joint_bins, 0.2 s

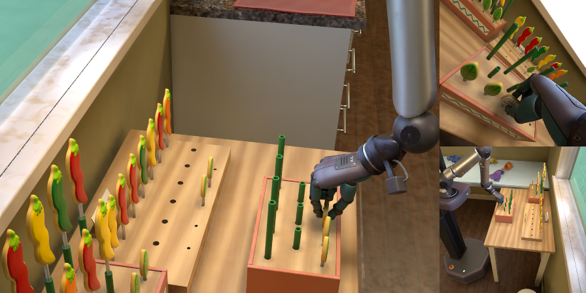R joints -29 58 28 123 57 -58 -32, 357 274 122, 8 -9 -99, 98 18 6, 0, tips 17 37 124, 16 56 126, 6 44 67, -10 41 60, -21 40 54. Torso joints 821. Base. Camera 250 1181 863, 28 -78 -56, -94 -34 2

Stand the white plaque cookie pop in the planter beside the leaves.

128 128 128 129 125 129 128 0 128 128 128 128 128 128 128 128 128 128 128 128 128 128 128 128 128 128 128
